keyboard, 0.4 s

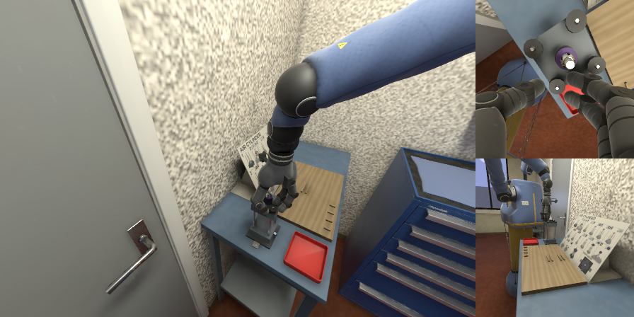R 106 419 360, 0 100 1, 92 0 40, 28, tips 0 -25 176, 15 25 177, -15 25 178. Base. Camera 618, 0 55 83, 100 0 0

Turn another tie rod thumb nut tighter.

> f2 q2 x8 thumb 0 4 0 index 0 -4 0 middle 0 -6 0
